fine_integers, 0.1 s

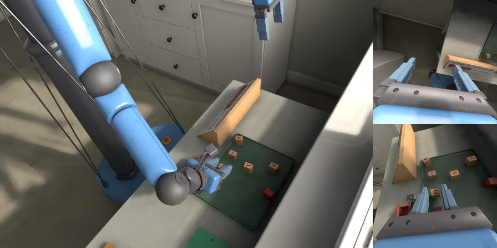R 386 -372 40, 49 59 -64, 78 -63 1, 34. L 582 1 230, 14 -9 -99, -57 -82 -1, 94. Base. Camera 400 -796 737, -12 64 -75, 99 1 -16
38595,-37225,4049,-23096,-11061,-10835,3379,58192,120,22967,29469,-9183,2505,9400,0,0,0

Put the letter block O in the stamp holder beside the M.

38577,-37217,3959,-23108,-11066,-10831,3379,58178,144,22975,29467,-9182,2508,9400,-1,-20,-2
